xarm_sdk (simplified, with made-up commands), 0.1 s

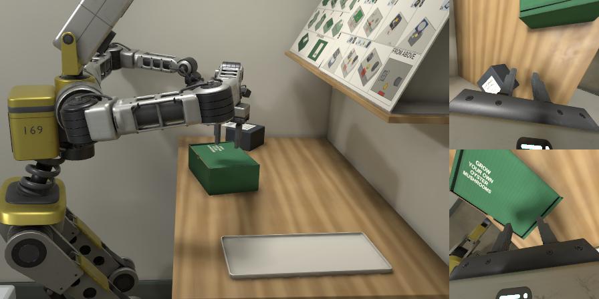R 458 -41 929, 2 11 -99, 77 -64 -5, 51. L 511 277 910, 41 -25 -88, -87 20 -46, 32. Base. Camera 8 -1335 1356, 31 90 -31, 95 -31 3
right.set_servo_cartesian([458.0, -41.3, 929.1, -177.0, -5.5, 50.0])
right.set_gripper_position(392)
left.set_servo_cartesian([511.1, 277.4, 910.4, -152.6, -7.7, -106.9])
left.set_gripper_position(248)
base.move(0.0, 0.0, 0.0)

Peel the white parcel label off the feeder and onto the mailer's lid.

right.set_servo_cartesian([473.2, -51.6, 928.1, -174.3, -5.6, 40.3])
right.set_gripper_position(361)
left.set_servo_cartesian([530.8, 328.6, 905.2, -141.6, 0.3, -112.2])
